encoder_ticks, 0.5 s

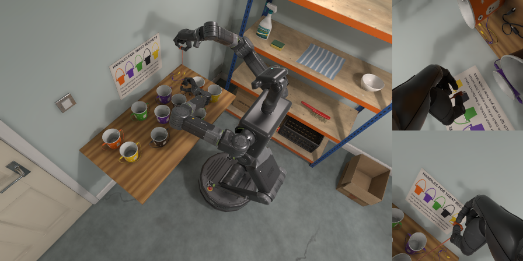R joints 114 12 -64 73 60 -89 45, 574 -4 1333, 30 6 -95, 93 18 31, 0, tips 18 35 107, 19 54 108, 7 45 63, -10 43 56, -22 42 51. L joints 95 14 -113 103 0 -72 27, 582 -22 1022, 91 37 -18, -38 93 0, 5, tips 17 -33 107, 18 -61 108, 6 -44 74, -10 -40 66, -21 -39 60. Torso joints 301. Base. Camera -65 790 2143, 27 -45 -85, -80 -60 7
3350,2183,1320,2873,2729,1033,2563,0,18,35,107,19,54,108,7,45,63,-10,43,56,-22,42,51,3129,2203,762,3222,2043,1228,2360,5,17,-33,107,18,-61,108,6,-44,74,-10,-40,66,-21,-39,60,301,0,0,2048

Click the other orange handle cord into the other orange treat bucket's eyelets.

3350,2183,1320,2873,2729,1033,2563,0,18,46,102,22,42,99,7,45,63,-10,43,56,-21,41,52,3129,2203,762,3222,2043,1228,2360,4,18,-33,107,18,-61,107,6,-44,75,-10,-41,66,-21,-39,60,301,0,0,2048
